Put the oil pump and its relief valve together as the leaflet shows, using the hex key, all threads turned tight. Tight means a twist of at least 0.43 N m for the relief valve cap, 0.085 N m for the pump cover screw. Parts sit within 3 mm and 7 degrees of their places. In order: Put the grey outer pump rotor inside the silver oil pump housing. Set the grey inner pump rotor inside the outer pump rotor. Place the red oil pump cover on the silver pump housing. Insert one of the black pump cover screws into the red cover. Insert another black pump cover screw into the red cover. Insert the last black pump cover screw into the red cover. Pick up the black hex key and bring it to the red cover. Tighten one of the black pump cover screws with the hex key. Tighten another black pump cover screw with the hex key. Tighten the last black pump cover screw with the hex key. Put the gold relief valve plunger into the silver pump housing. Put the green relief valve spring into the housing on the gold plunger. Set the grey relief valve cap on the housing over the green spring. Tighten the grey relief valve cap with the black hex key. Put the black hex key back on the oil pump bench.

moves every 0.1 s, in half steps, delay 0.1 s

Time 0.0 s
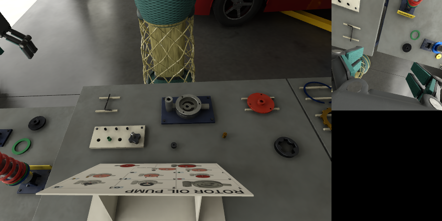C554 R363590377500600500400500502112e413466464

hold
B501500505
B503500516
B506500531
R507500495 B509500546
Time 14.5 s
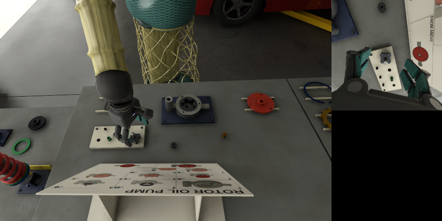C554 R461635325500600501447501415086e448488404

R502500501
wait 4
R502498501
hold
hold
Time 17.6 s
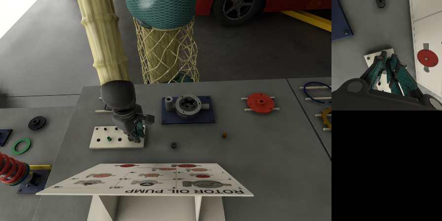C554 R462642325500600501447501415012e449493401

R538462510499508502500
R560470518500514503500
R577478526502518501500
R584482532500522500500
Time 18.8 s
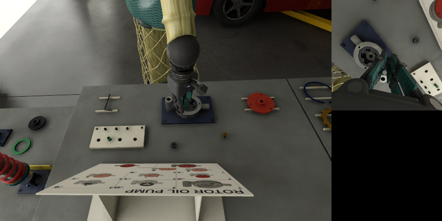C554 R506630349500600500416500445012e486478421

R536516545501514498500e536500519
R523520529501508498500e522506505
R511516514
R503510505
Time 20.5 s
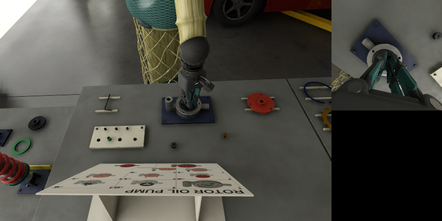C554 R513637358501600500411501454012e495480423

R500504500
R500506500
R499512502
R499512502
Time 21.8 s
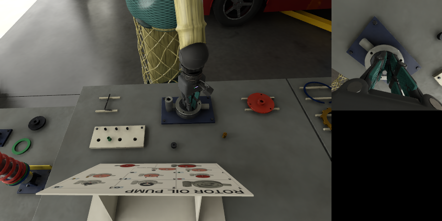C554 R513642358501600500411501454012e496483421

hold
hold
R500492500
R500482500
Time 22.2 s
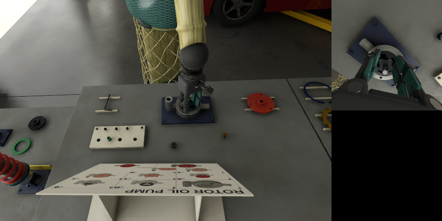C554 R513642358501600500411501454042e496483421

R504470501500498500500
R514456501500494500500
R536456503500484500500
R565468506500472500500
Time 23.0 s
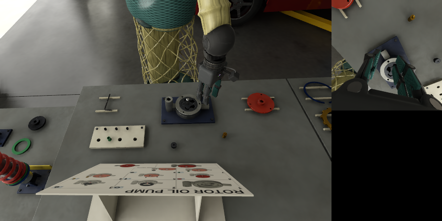C554 R533632360500600500430501429042e500480427

R613518510500448500500
R612518508498448499500
R613518510500448497500e542540490
R613516510500448497500e542544490
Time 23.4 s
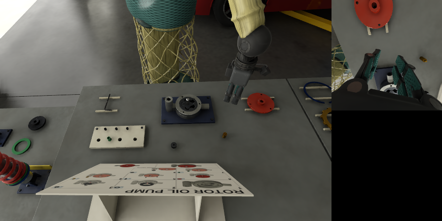C554 R554635361499600500458500409042e510488425

R609518511500450500500
R599520508500454500500
R580520506500464497500
R553520504500476497500
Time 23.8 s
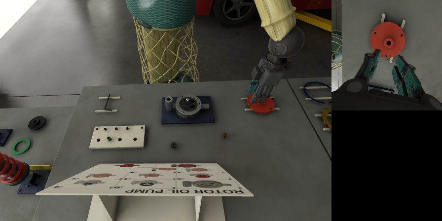C554 R582640364499600501501501400042e519498423

R530516504498486499500
R512510502
R504504501
hold
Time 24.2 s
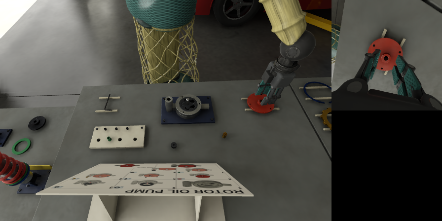C554 R590643364499600500513500401042e523504421

R498500499
hold
hold
hold
hold
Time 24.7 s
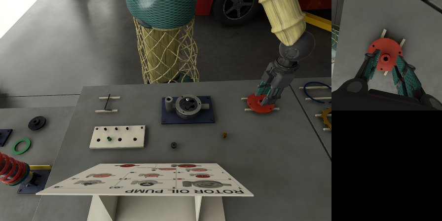C554 R590644364500600500513500401042e523504421

R497500500
hold
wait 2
R500508503
R500516503
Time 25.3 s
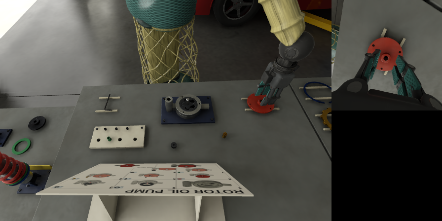C554 R589644364500600500513500401042e523504421

R500526503
R500528503
R500522503
R500510500
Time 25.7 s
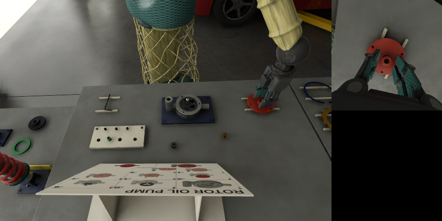C554 R589649365500600500513500401042e524507420

R500504500
hold
hold
hold
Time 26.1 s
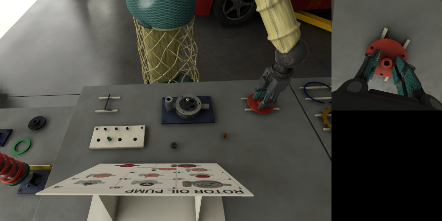C554 R589650365500600500513500401042e525508420

R500498500500498500460
R500498500500498500460
R500500500500500500460
R500500500500500500474
hold
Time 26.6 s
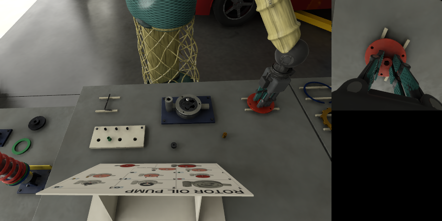C554 R589650365500600500513500401025e524508420

hold
R500498500
R500494500
R500484500
R500474500
R492464501500504500500
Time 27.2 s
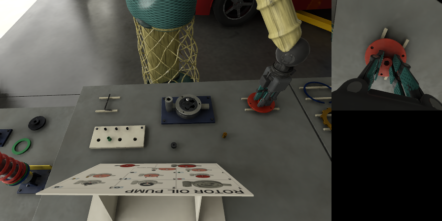C554 R589649365500600500514500401025e524507420

R479458501500510500500
R456456497500520500500
R427462498502534501500
R404468497502542501500
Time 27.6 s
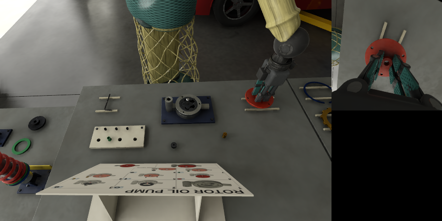C554 R582639364500600500501500400025e520499423

R390474496500548500500
R384474494500552500500
R383474495502552501500
R384476496502552501500
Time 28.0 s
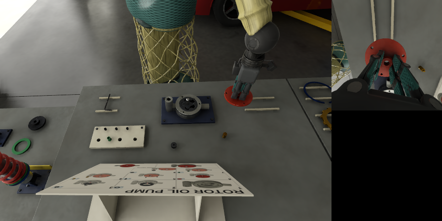C554 R558634363501600500465500406025e510487426

R384476496500552503500e467460522
R386476495500552503500e470464522
R386478495500552503500e466468516
R391486494500548500500e468476510
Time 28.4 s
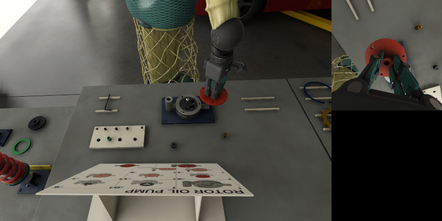C554 R532629362500600500430500428025e501478430

R401496495500544500500e475484503
R424508498500534503500e484494495
R454514499500520503500e493504492
R480516499499510502500e501508493
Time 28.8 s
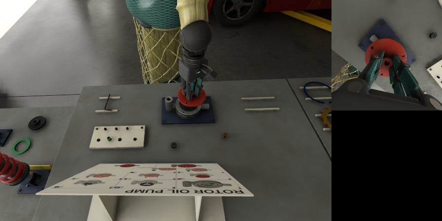C554 R513629361500600500412500452025e494474430

R494510501
hold
R502500501
hold
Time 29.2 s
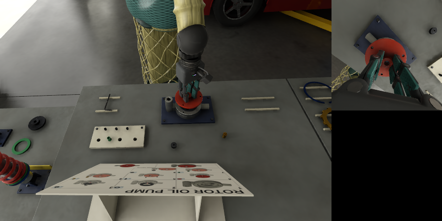C554 R511631361500600500411500454025e494475429

hold
R500498500
hold
R500502500
R500504500
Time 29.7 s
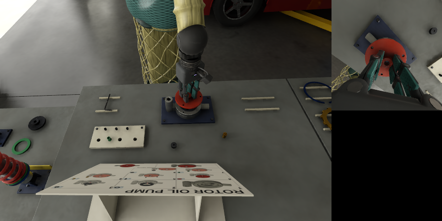C554 R511631361500600500411500454025e494475429

R502506501500498500500
R502506501
R500504500
R500504500
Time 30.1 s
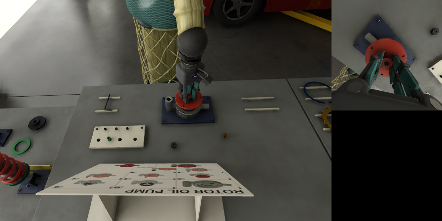C554 R511633361500600500412500453025e494476428

R500506500
R500510500
R502516501
R502518501
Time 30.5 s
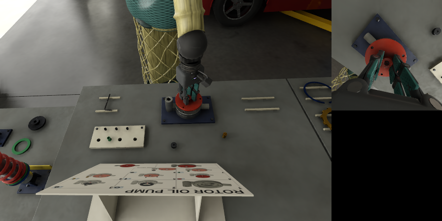C554 R511635361500600500412500453025e494477426

R499518502
R499516502
R500514500
R500510500
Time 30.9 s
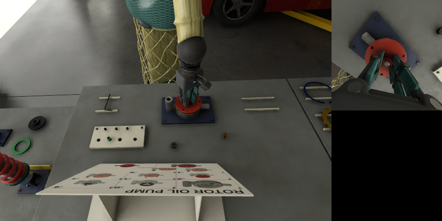C554 R511640361500600500412500453025e495480424

R502506501
hold
hold
hold
R499500502500500500515
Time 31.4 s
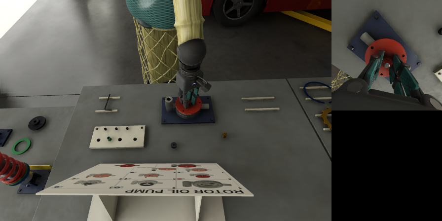C554 R511641361500600500412500453025e495481423

hold
hold
hold
R500494500
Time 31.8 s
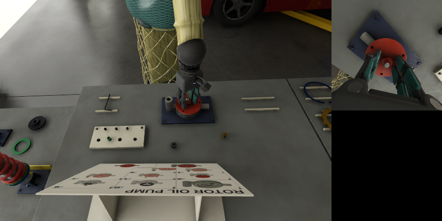C554 R511641361500600500412500453040e495481423

R500484500
R496470499
R487454494
R470454486
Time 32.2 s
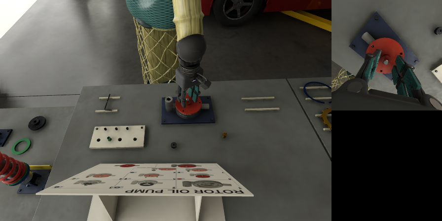C554 R510636361500600500412500453040e494479425

R449464477
R431480467
R418492462
R415500462500502500500
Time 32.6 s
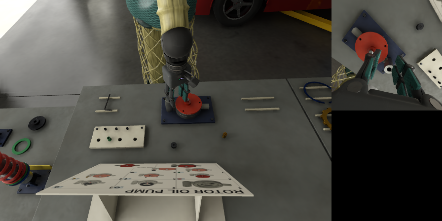C554 R498630355500600500412500453040e485474425

R412504462
R413510461
R413520461e454522465
R415528462
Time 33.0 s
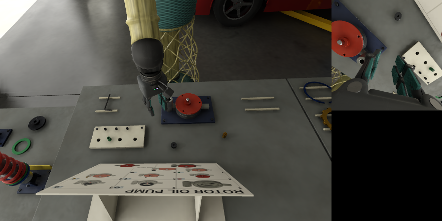C554 R478631346500600500411500454040e472476418

R413532461
R417534463502502501500
R421536467
R440532472
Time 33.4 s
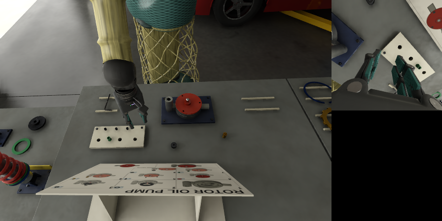C554 R459639338500600501411501455040e460483410

R460528483
R479518491
R493510497
R500504500
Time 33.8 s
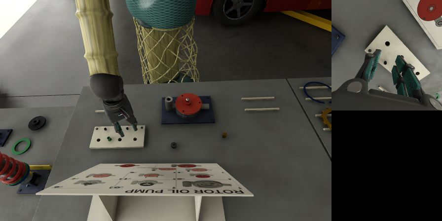C554 R451644334500600501411500455040e453489404

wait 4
R502498501
hold
hold
R502500501
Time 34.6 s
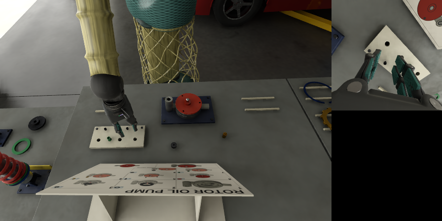C554 R452645334500600501411500455040e454489404

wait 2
R502506501500500500483
R502514501
R500520500
R500522500
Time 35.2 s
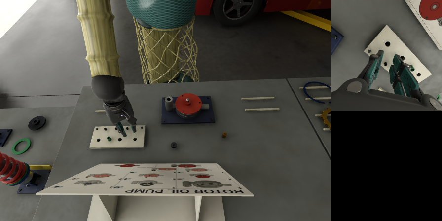C554 R452646335500600501411500455027e454490403

R500516500
R500508500
hold
hold
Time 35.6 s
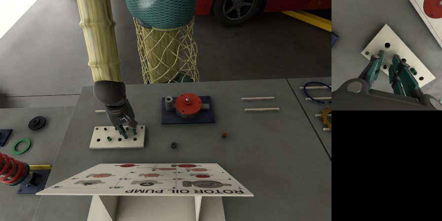C554 R452650334500600501411500455023e454492401

hold
R502500501498500499477
hold
hold
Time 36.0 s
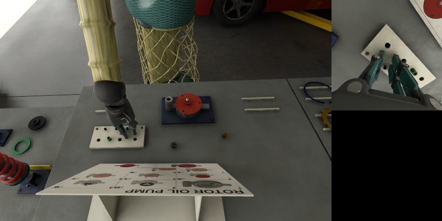C554 R452650334500600500411500455013e453492401

hold
R500498500
R500494500
R500486500
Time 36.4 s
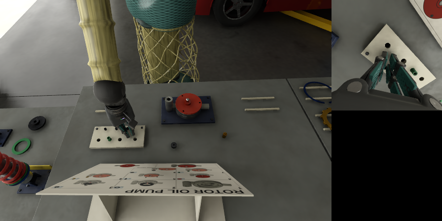C554 R452650334500600500411500455009e453492401

R500476503
R507468503
R517460504
R538460507
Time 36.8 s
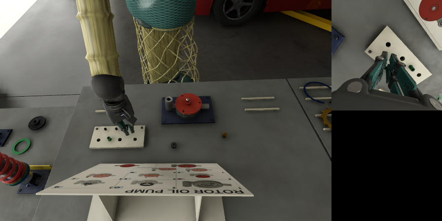C554 R453644335500600500411500455009e453489404

R561466514502500501500
R583472518
R596478521
R604482525
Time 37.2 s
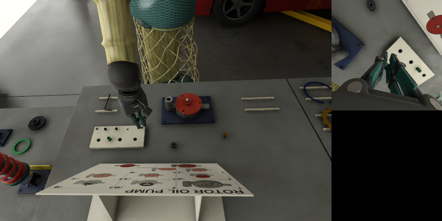C554 R467637338500600501411500455009e462484409

R604484525
R605484523
R605484523
R599488521e567498526
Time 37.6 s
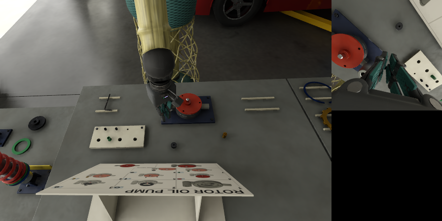C554 R490634343499600501411500455009e477481415

R587496519
R568506514
R544514510
R522514505
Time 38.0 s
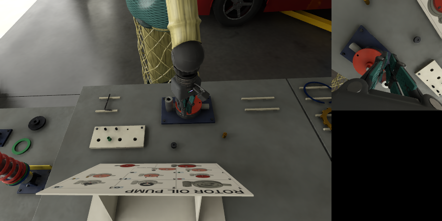C554 R508634347499600501411500455009e491482420

R509508502
hold
R502500501
hold
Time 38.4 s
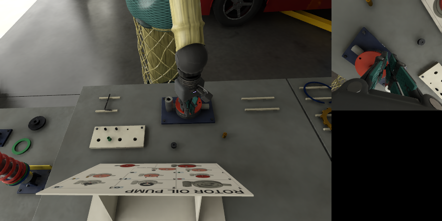C554 R510635347500600501411500455009e492483419

R497500500
hold
hold
hold
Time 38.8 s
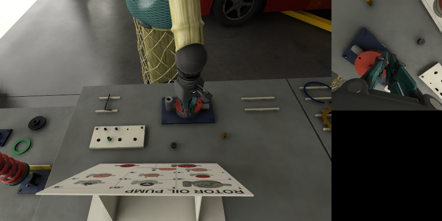C554 R509635347500600501411500455009e492483419

R500500500
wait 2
R499502502
R497504503500500497500
R496506505
R495506503500500497500
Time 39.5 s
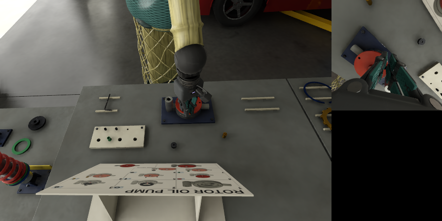C554 R509636347500600501411500455009e491483418

R496506502
R500506500
R500506500
R500508500
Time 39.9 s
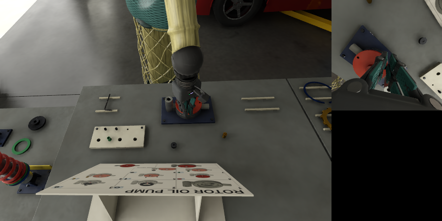C554 R508637348502600501411502455009e490483417

R500510500
R502512501
R502508501
R499504502
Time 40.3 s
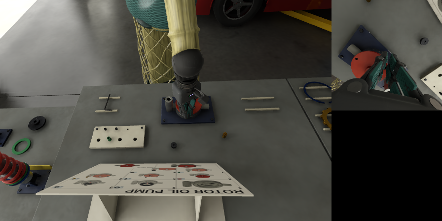C554 R508640347502600501411502455009e490485416

hold
hold
R500500500500500500515
hold
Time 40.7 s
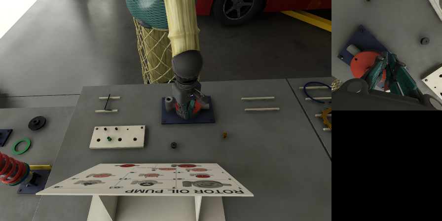C554 R508640348502600501411502455009e490485416

hold
hold
R502494501
R502484501
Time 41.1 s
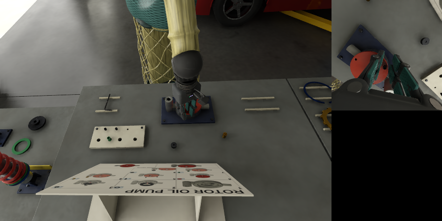C554 R508640347502600501411502455024e490485416

R494470501
R481458498
R462458493500498500500
R440468488
